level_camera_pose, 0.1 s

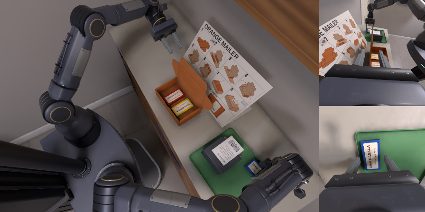R 382 825 45, 0 100 -1, -82 -1 -58, 72. L 32 614 547, 49 35 -80, -84 -4 -53, 40. Base. Camera 865, -6 91 40, 100 6 0
R595706261500600499418499442072 L508654387549535420416496447040 B500500500

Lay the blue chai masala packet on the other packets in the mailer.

R595709261500600499418500442069
